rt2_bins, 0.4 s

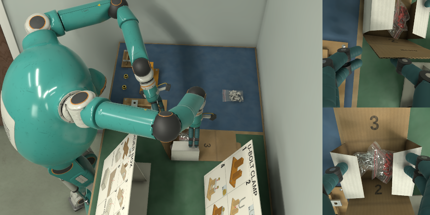R 428 -336 88, 1 0 -100, -51 -86 0, 93, tips 0 -56 145, 12 55 147, -12 54 147. L 347 -205 108, 11 -42 -90, -45 -83 33, 45, tips 0 32 146, 12 -30 147, -12 -31 147. Base. Camera -184 -1197 1557, 30 55 -78, 88 -48 0

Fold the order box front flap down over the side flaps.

0 128 128 128 128 128 128 68 128 128 128 128 128 128 128 128 128 157 112 125 119 102 128 163 128 128 127 128 128 128 128 128 128 128 128 128
